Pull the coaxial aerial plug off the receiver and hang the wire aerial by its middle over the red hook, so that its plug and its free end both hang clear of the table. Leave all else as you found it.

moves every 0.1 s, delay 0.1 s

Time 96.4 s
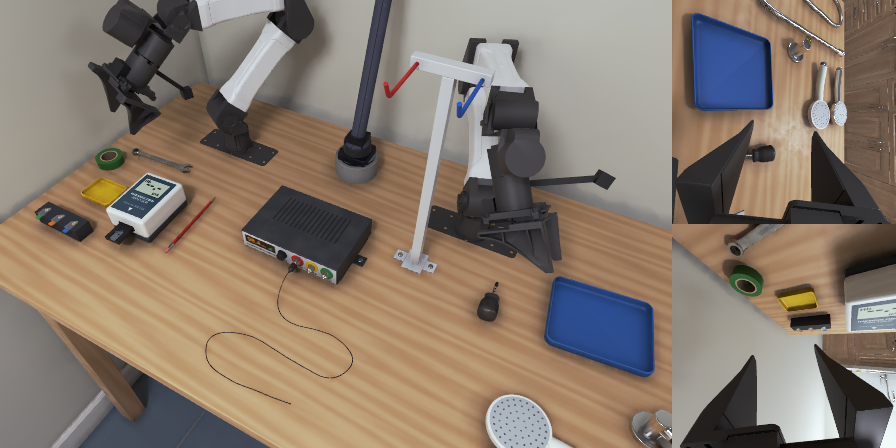C547 R385659463442575467568521429075 L584659367518578439447456428075

hold
R504500496498499499500
R510500489496497498494
R519500480492495496500
R528501471489493494496
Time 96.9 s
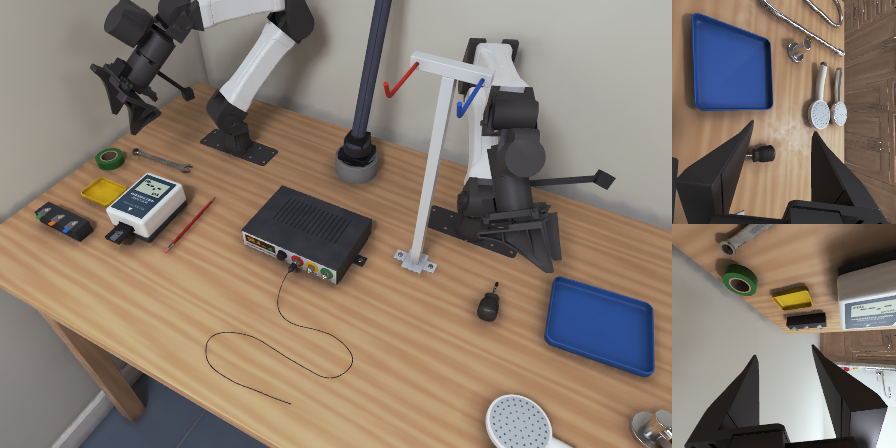C547 R387659460444574463570518430069 L584659367518578439447456428075

R534501465487492492500
R538501463487491490495
R539501462487491488500
R538501462488491487496
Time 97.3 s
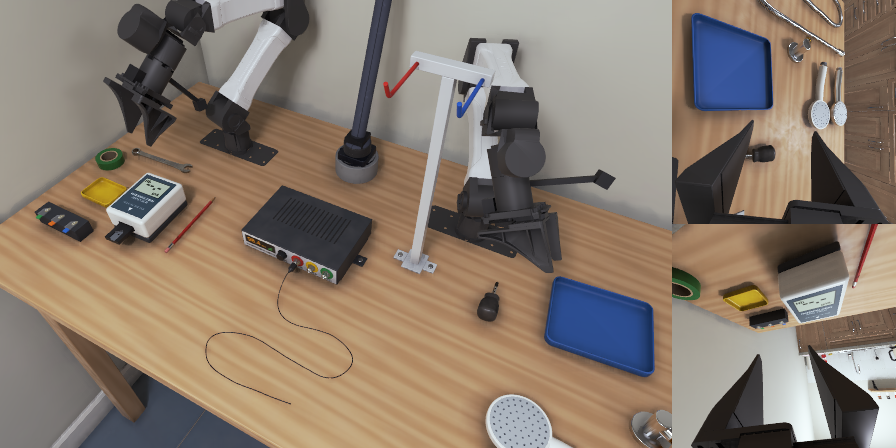C547 R402660446460572443579496439060 L584659367518578439447456428075

R538500462489491487500
R537500463490491486496
R538500463492490485500
R537500464494490484496
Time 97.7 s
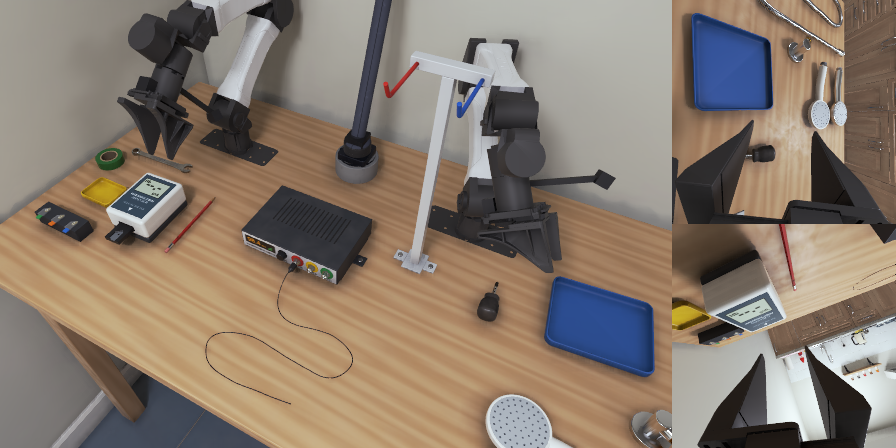C547 R415660432481569430584474452052 L584659367518578439447456428075

R539499464496490483500
R538499464497490483496
R538499463499490483500
R538501462500489483497
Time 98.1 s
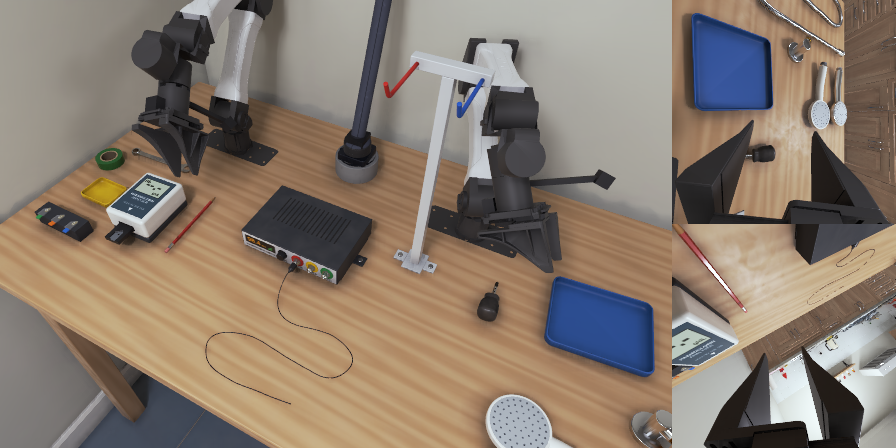C547 R430660419506568427581454464044 L584659367518578439447456428075

R537501462502490483500
R537502463504490483496
R537502464505490483500
R537503465506489484497
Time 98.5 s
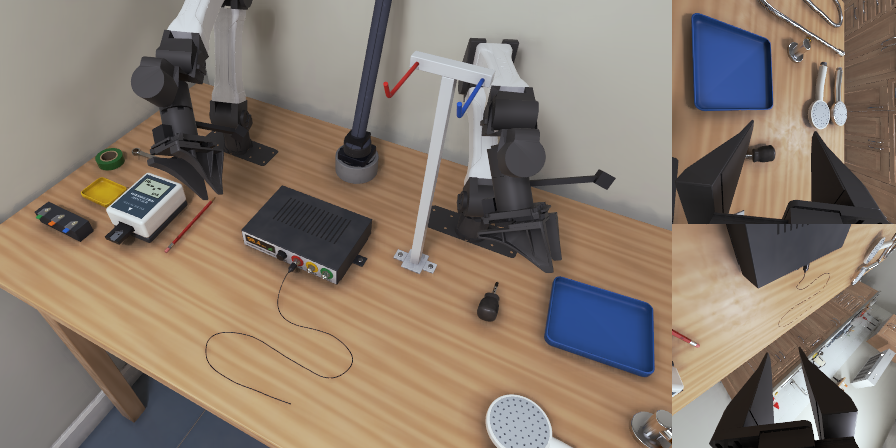C547 R443660405530567433574438472037 L584659367518578439447456428075

R536507467507489485500
R536512469509489486500
R536517473510489488500
R536521475511489488500
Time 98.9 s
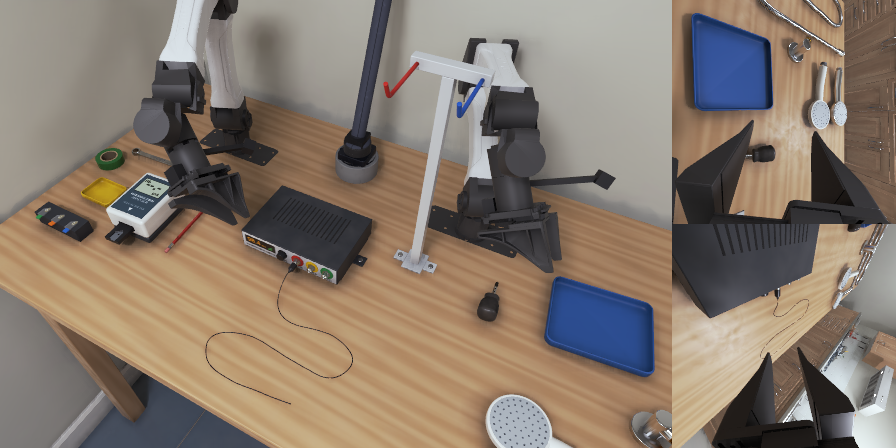C547 R457664395551568447565429473034 L584659367518578439447456428075

R534525480512490489500
R533529485513490491497
R529527489512491493500
R522521492509494494500
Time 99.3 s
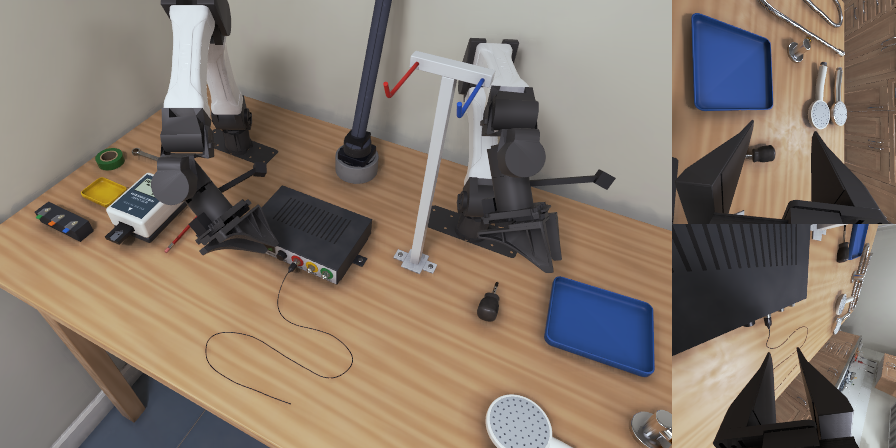C547 R467673389564568464561427470031 L584659367518578439447456428075

R514513494506496496500
hold
R502502498
hold
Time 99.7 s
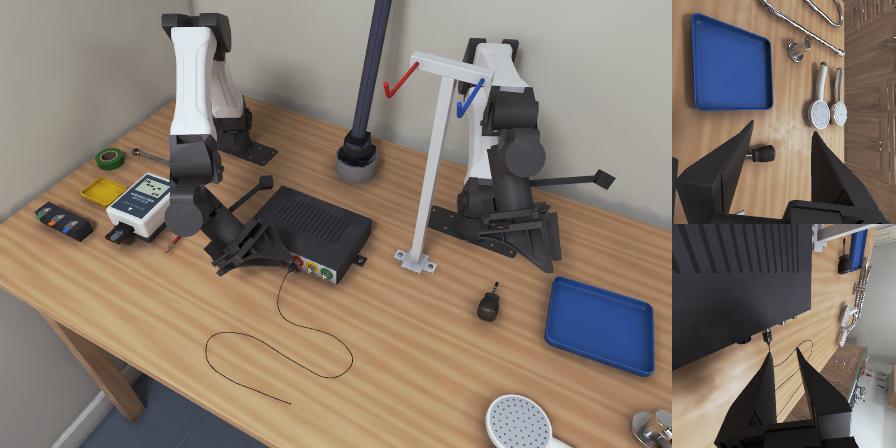C547 R472677387568567472559426467031 L584659367518578439447456428075

hold
R502504501502500499500
R502511503505501498496
R502517504509501497500
R504520505511501497500
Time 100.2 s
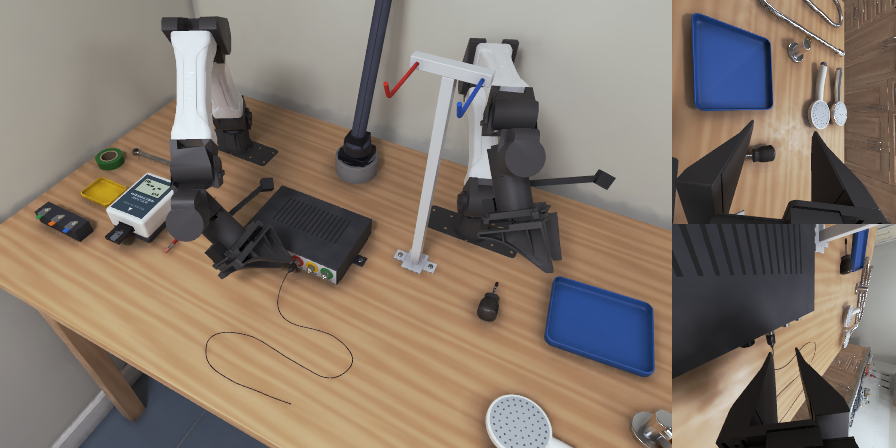C547 R472681388569568475558427463027 L584659367518578439447456428075

R506519504509501498500
R507515502
R508511500
R509509499
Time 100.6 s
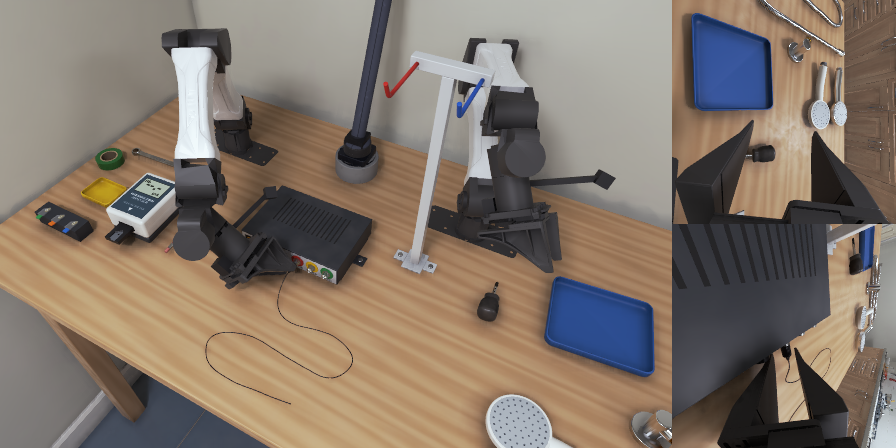C547 R475687389570568480556430457027 L584659367518578439447456428075

R507507499
R504504499
hold
hold
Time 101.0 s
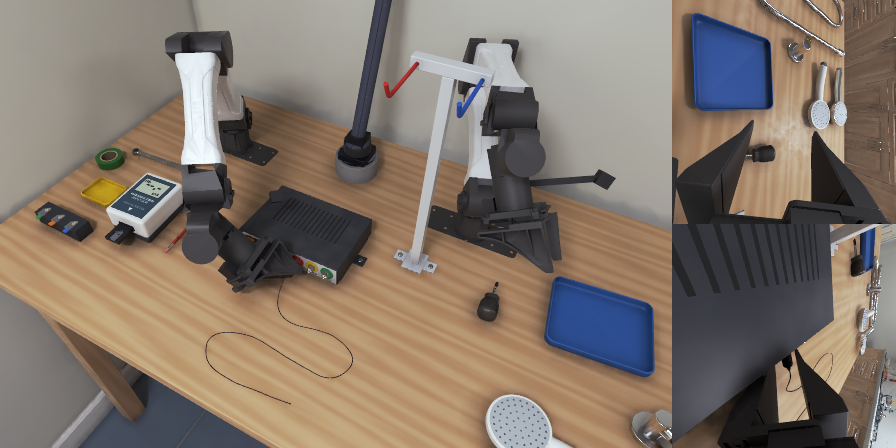C547 R477688389570568480556429457027 L584659367518578439447456428075

R500501500500500500473
hold
hold
hold
hold
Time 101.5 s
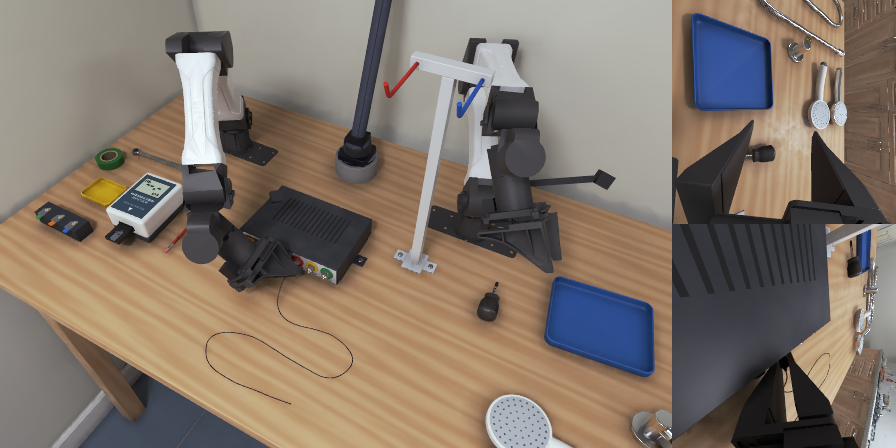C547 R477688389571567479555428457010 L584659367518578439447456428075

R497503498500500502500
R495503493498501503500
R494502488495501503500
R492502483493502504500
R490502478491503505500
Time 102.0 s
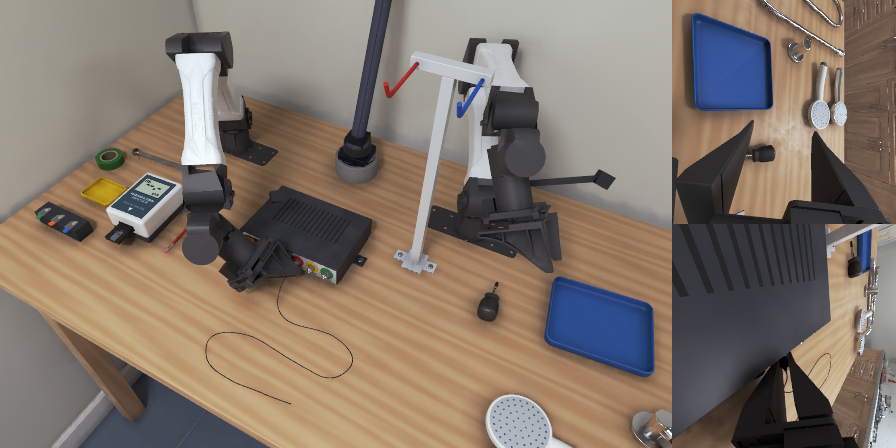C547 R477688388571567479555429457010 L584659367518578439447456428075

R488502473489503506500
R486502468487503506500
R484502464487503506500
R485502466488503506500
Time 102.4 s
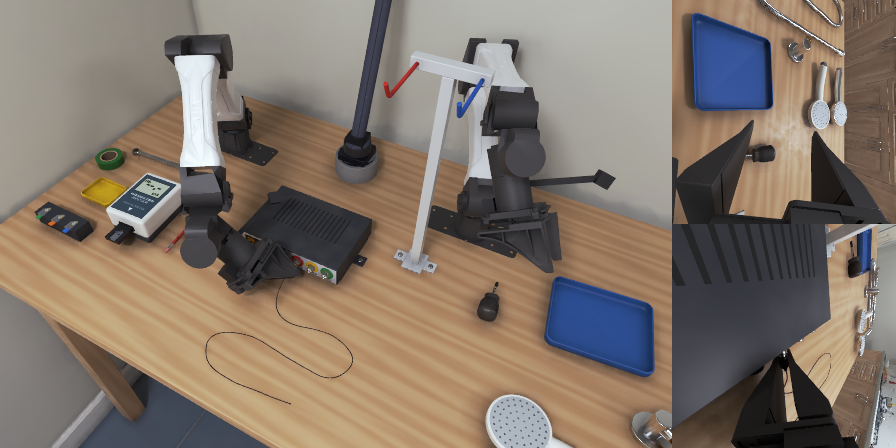C547 R474687384570567476555428459010 L584659367518578439447456428075

R489503477
R493502485
hold
hold
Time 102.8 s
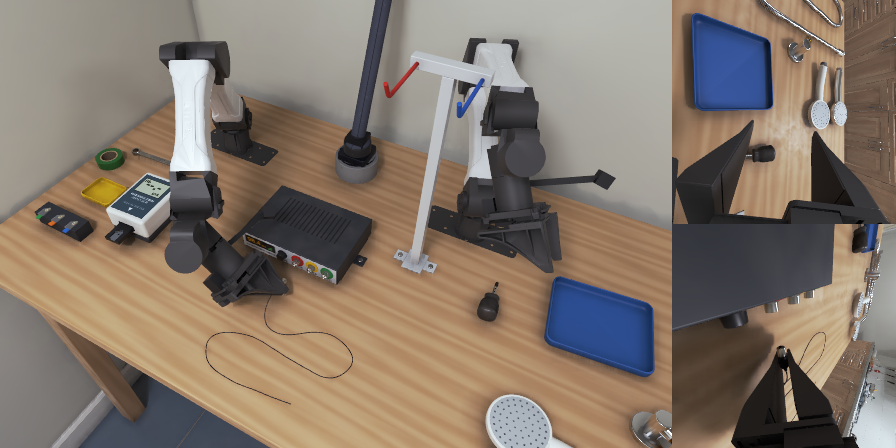C547 R471688377567568470557427463010 L584659367518578439447456428075

hold
R501493496499501500500
R505483494500501498500
R510469492501500496500
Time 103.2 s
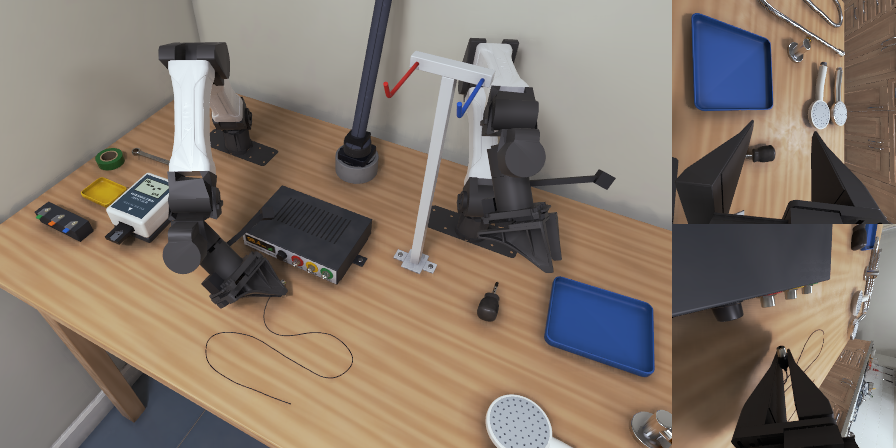C547 R472686376567567470557426463010 L584659367518578439447456428075

R515458491501500494500
R518449492501500492500
R519445494500500491500
R518442496498501490500
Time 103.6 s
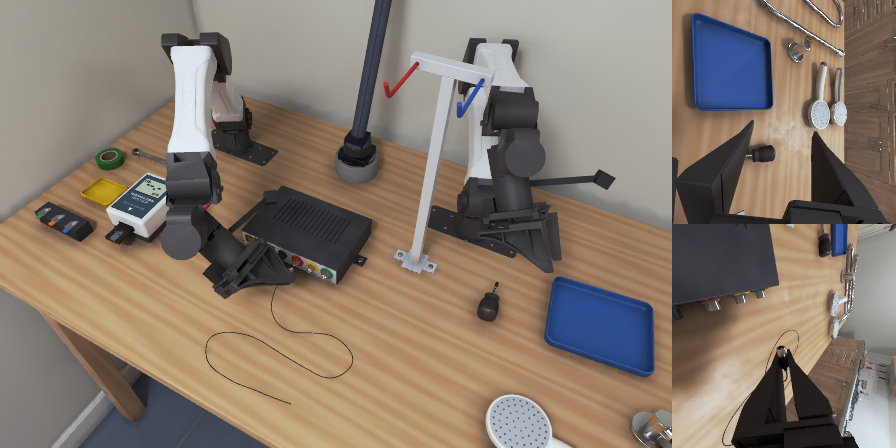C547 R477671373573562470551423462010 L584659367518578439447456428075

R518439497496501490500
R517438498495501490500
R518437498495501490500
R518437498495501490500
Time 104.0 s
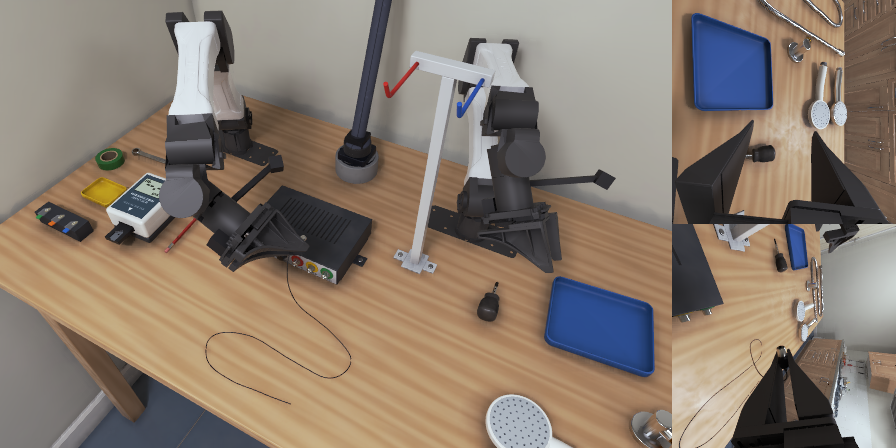C547 R484646371580549466539414467010 L584659367518578439447456428075

R519437499495501490500
R518437498494501490500
R517437497494502490500
R517437497494502490500
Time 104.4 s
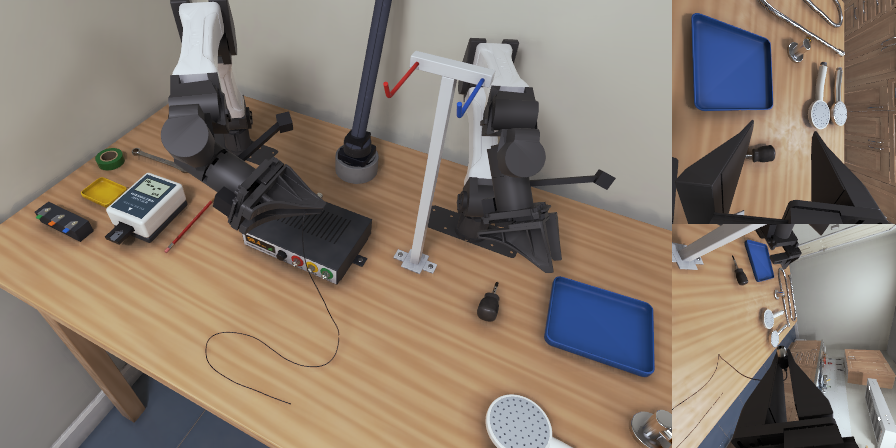C547 R491623370585536461527408472010 L584659367518578439447456428075

R516437497494501490500
R514442497495501490500
R513449497495500491500
R510461498496500494500
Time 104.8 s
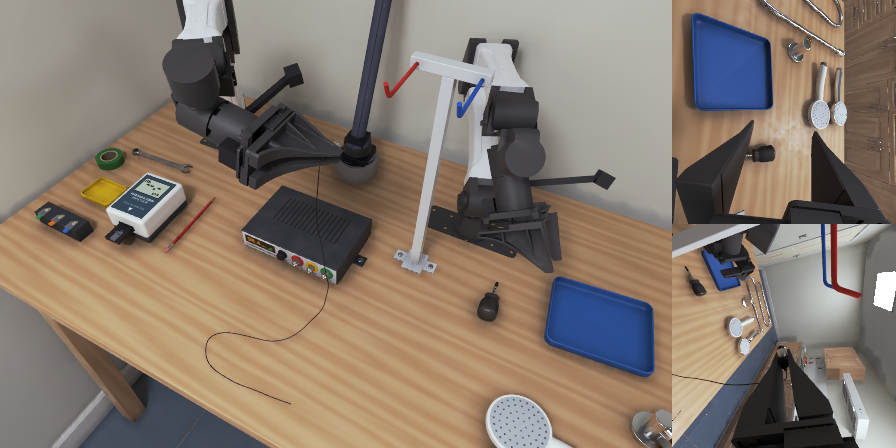C547 R496601368588522458514403478010 L584659367518578439447456428075

R507471499497500496500
R504484500
hold
R501499500
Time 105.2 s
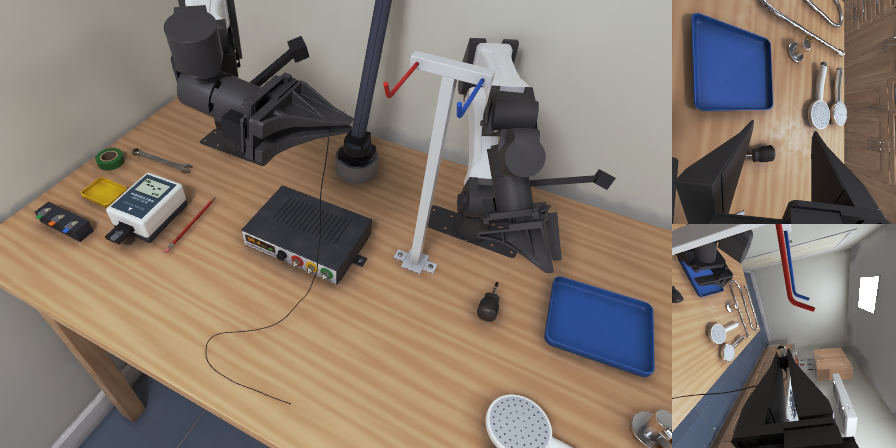C547 R498593368588518457511402481010 L584659367518578439447456428075

hold
hold
hold
hold
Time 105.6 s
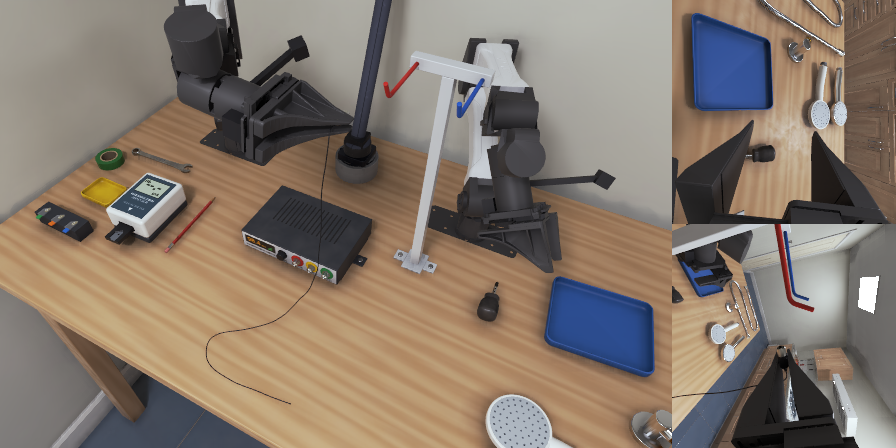C547 R498593368589518457510402481010 L584659367518578439447456428075

hold
hold
hold
hold
hold
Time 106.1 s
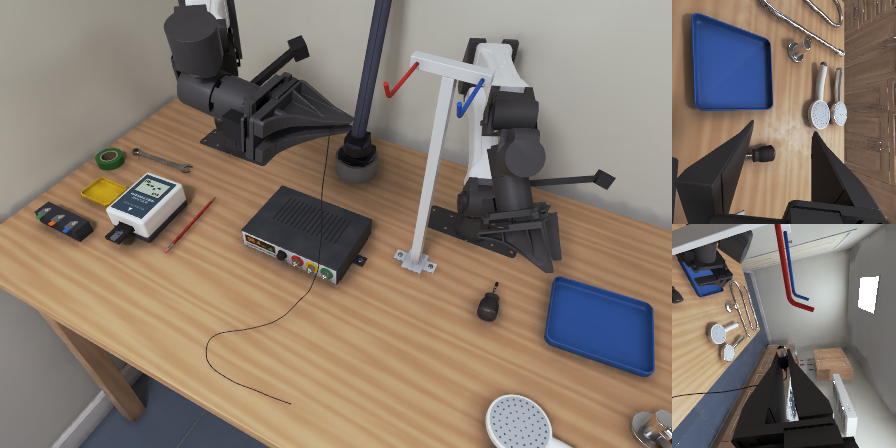C547 R498593368589518457510402481010 L584659367518578439447456428075

hold
R506494496498503498500
R513486493496507496500
R520477490494511494500
R523471488493513493500
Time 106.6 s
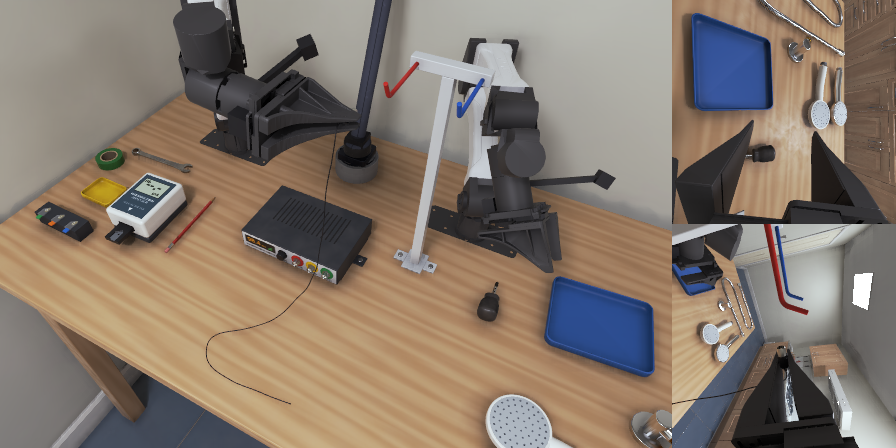C547 R502588366586512450505401485010 L584659367518578439447456428075

R526467487493514492500
R527465487492515492500
R527467491491515492500
R526471498492515493500
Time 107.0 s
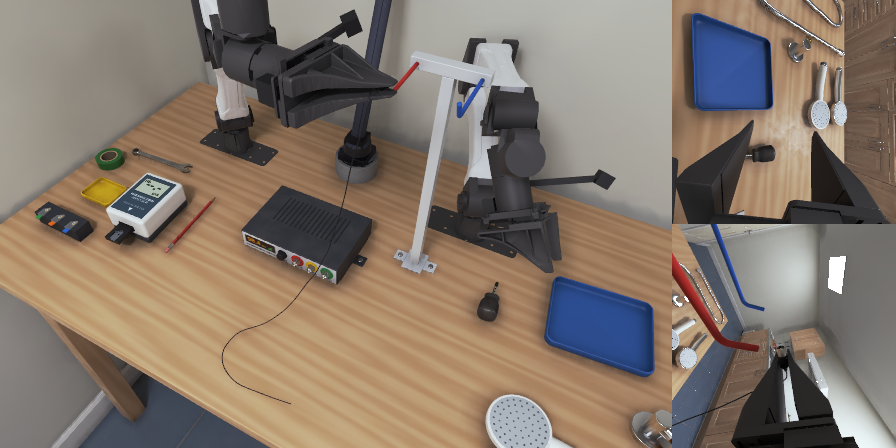C547 R511576362575497434493400496010 L584659367518578439447456428075

R527481509497511498500
R527487521502507503500
R524493530506503506500
R518498536507502507500
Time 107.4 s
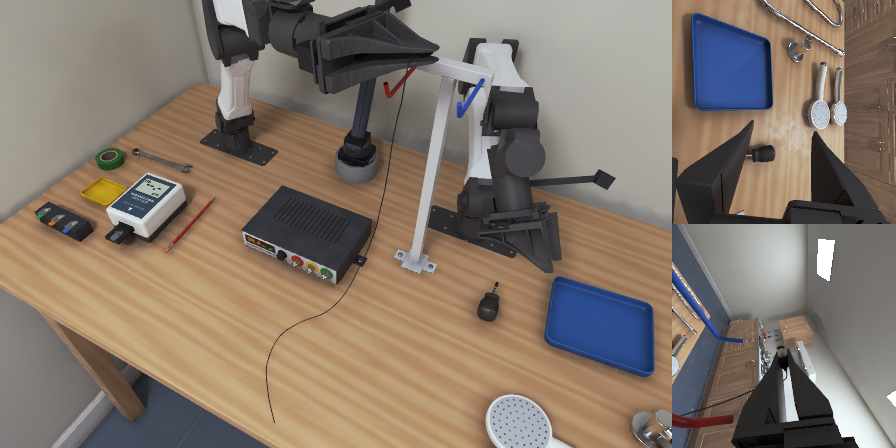C547 R521571368568498427494400496010 L584659367518578439447456428075

R509503537509501508500
R499506536509500508500
R487508532510499508500
R477507528510499508500
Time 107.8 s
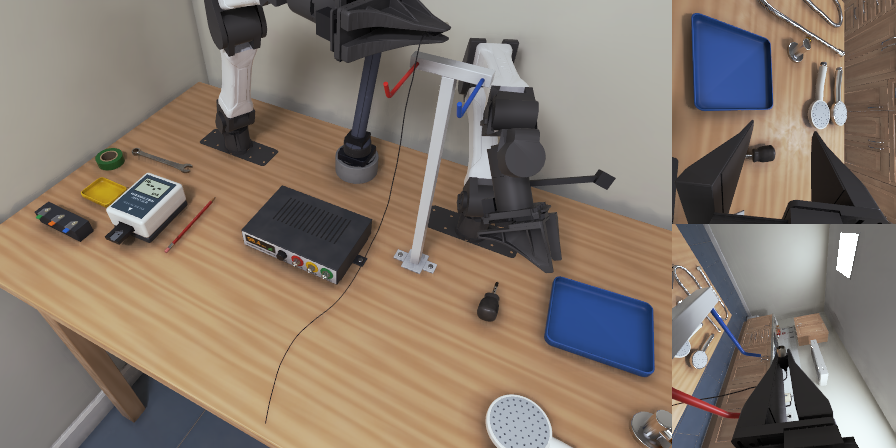C547 R523572379568512427503401486010 L584659367518578439447456428075

R471509523510498507500
R469513519510498507500
R471520516509496508500
R476528512508494509500
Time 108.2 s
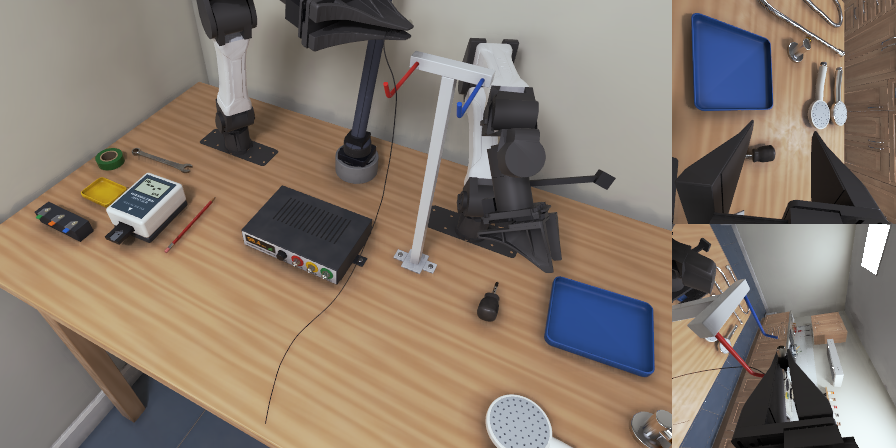C547 R511578388568529433515405473010 L584659367518578439447456428075

R483536508506492509500
R488541504505491508500
R492544502504491508500
R496545501503491508500
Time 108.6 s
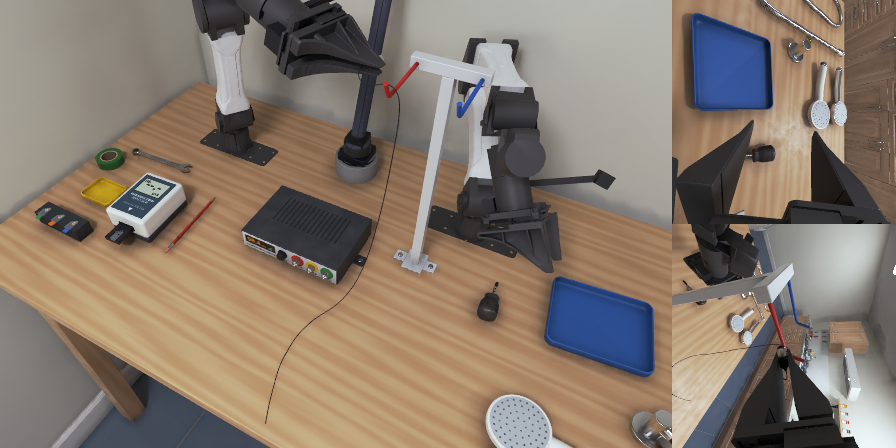C547 R506593390570542443529410469010 L584659367518578439447456428075

R497546499502491508500
R498546498502490508500
R500546498499488507500
R502547497496486507500
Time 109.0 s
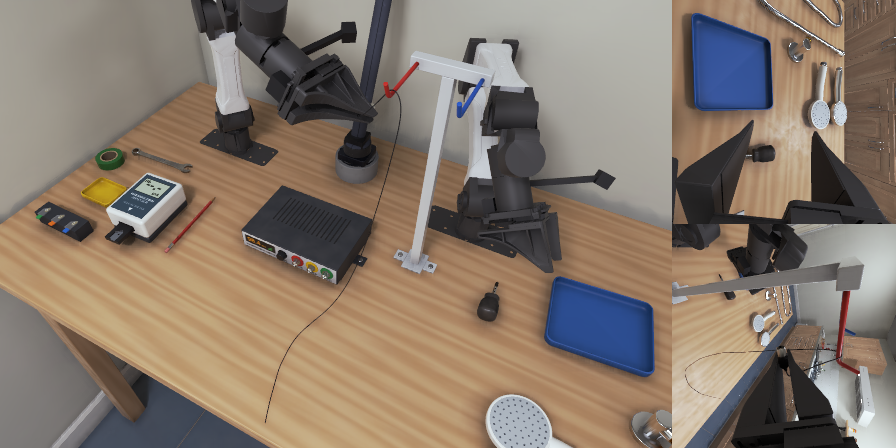C547 R505610390572551453542414471010 L584659367518578439447456428075

R503548496495484507500
R504549495495484508500
R503549495495484508500
R502549496495485508500
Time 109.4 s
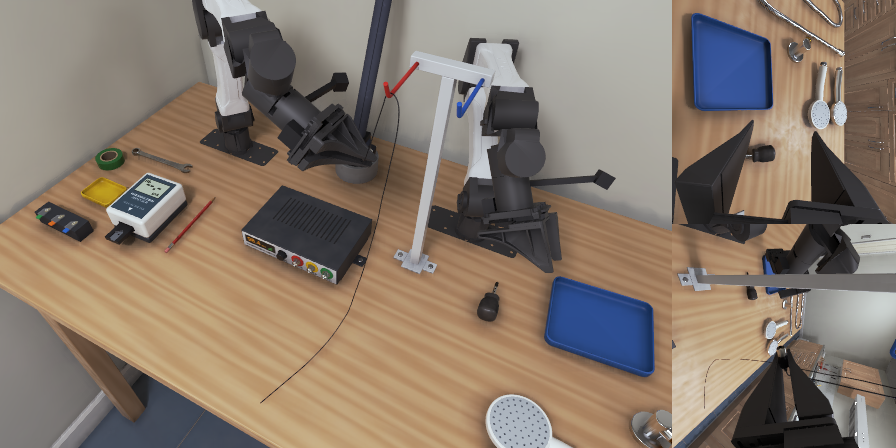C547 R507628388575556464555418487010 L584659367518578439447456428075

R503549496495485508500
R504550495495485508500
R505551494495484508500
R505551495495484507500
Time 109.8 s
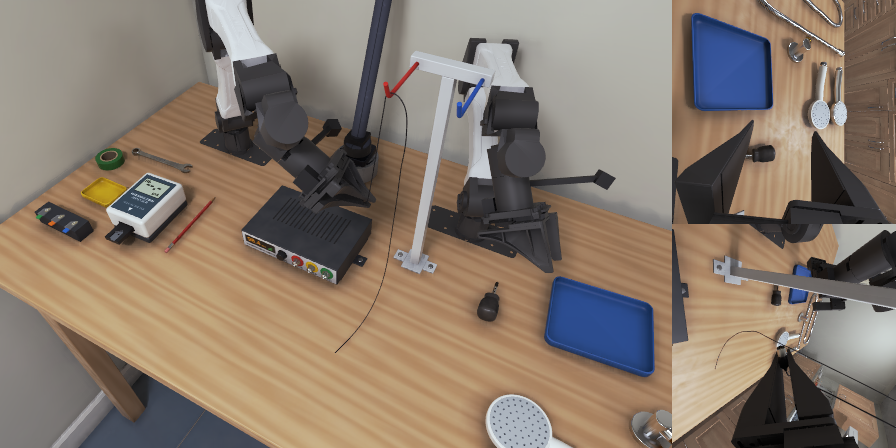C547 R508646387574562475565424503010 L584659367518578439447456428075

R505550496495484507500
R505548498495485507500
R504542498495487506500
R502536498496489506500
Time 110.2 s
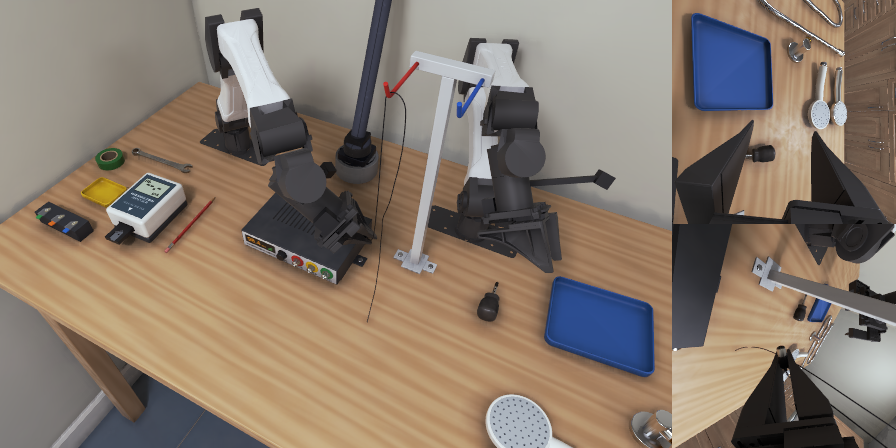C547 R510664386572568485569431521010 L584659367518578439447456428075

R502531498497492505500
R502529499498494504500
R503526499498495503500
R503522499498496502500
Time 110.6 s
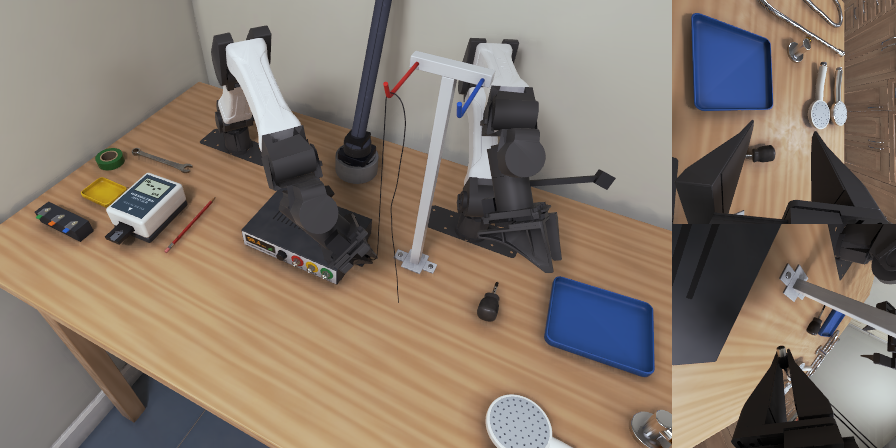C547 R510673385570571489570435529010 L584659367518578439447456428075

R502514499499497501500
hold
hold
hold
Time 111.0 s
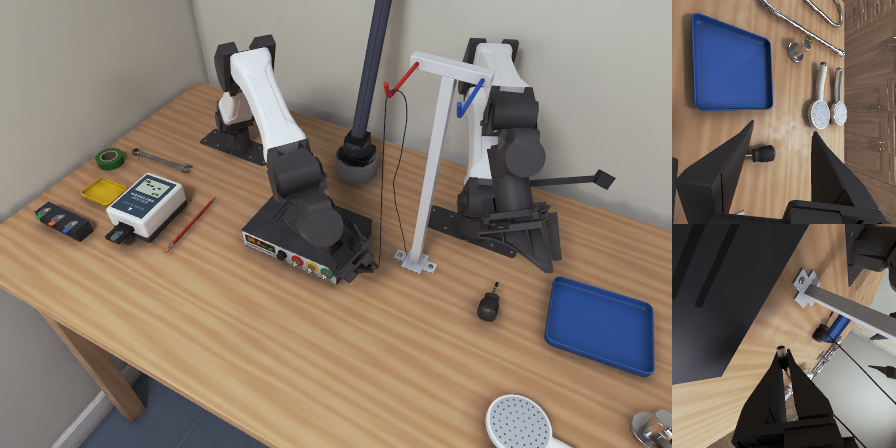C547 R511678385569571490570436532010 L584659367518578439447456428075

hold
hold
hold
hold
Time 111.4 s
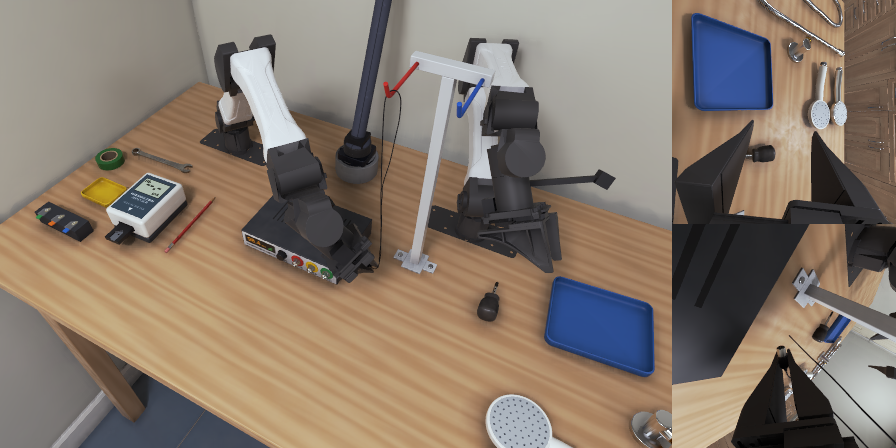C547 R511678385569571490570436532010 L584659367518578439447456428075

hold
hold
hold
hold
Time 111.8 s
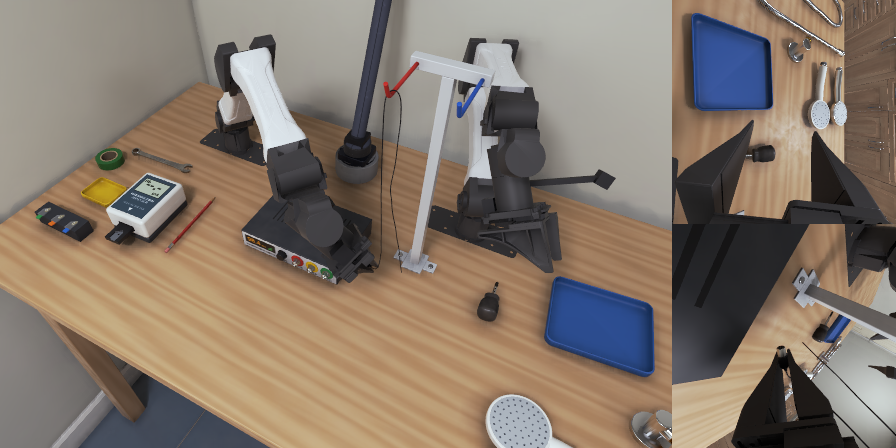C547 R511678385569571490570436532010 L584659367518578439447456428075

hold
hold
hold
hold
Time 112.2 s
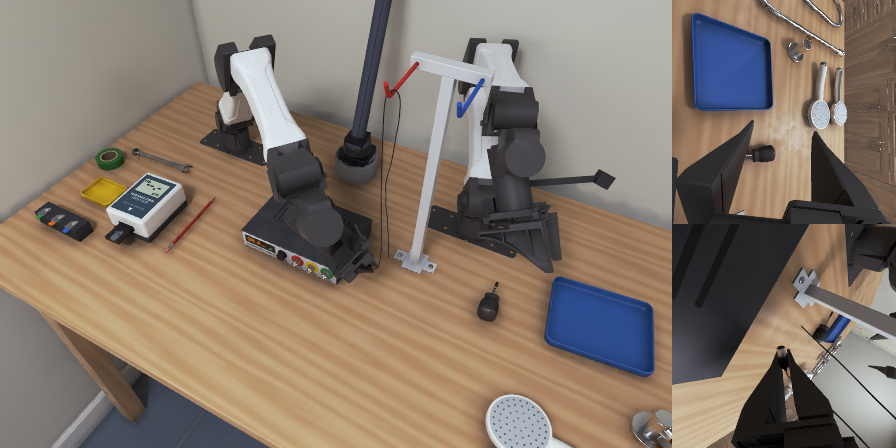C547 R511678385569571490570436532010 L584659367518578439447456428075

hold
hold
hold
hold
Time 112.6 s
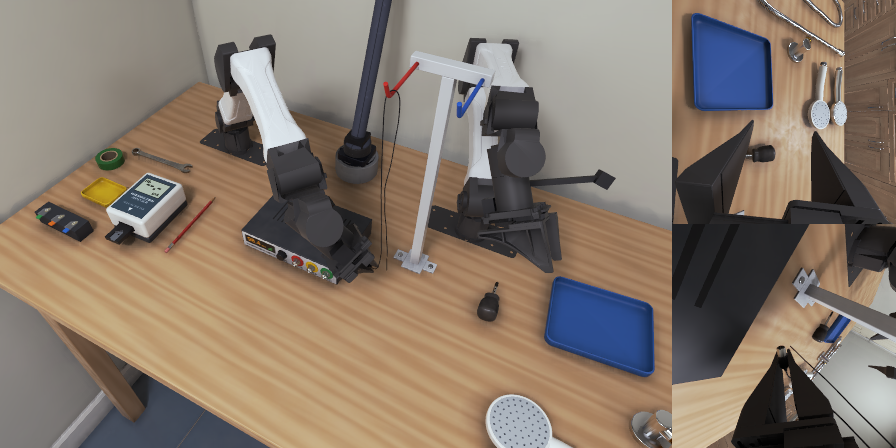C547 R511678385569571490570436532010 L584659367518578439447456428075

hold
hold
hold
hold
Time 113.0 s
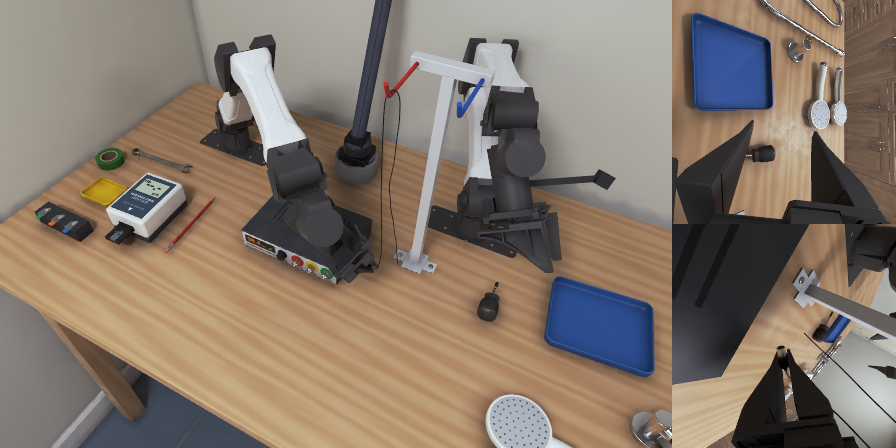C547 R511678385569571490570436532010 L584659367518578439447456428075

hold
hold
hold
hold
